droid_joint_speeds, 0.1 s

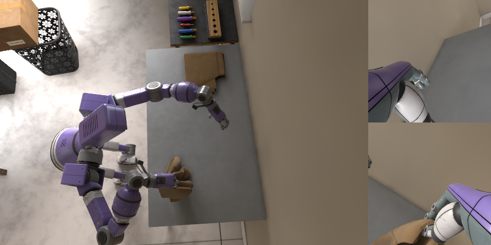R joints 137 57 -68 124 -113 87 -121, 524 -171 319, 31 3 -95, 95 8 31, 0, tips 14 35 125, 21 50 125, 3 50 126, -13 47 122. L joints 115 28 -52 47 81 -69 -29, 735 200 163, 10 -7 -99, -76 63 -12, 91, tips 15 6 124, 21 -99 125, 4 -100 125, -12 -100 122. Torso joints 326. Base. Camera 615 -314 1627, -5 32 -95, 100 8 -2

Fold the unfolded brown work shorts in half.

[0.02, 0.01, 0.01, 0.11, 0.29, 0.25, 0.08, 0.99, 0.000, 0.000, 0.000, 0.000, 0.000, 0.000, 0.000, 0.000, 0.000, 0.000, 0.000, 0.000, -0.03, -0.03, -0.12, 0.49, -0.05, -0.09, 0.43, 0.27, 0.001, -0.167, 0.011, 0.000, 0.106, 0.010, 0.000, 0.064, 0.000, 0.000, 0.000, 0.000, -0.001, 0.000, 0.000, 0.00]
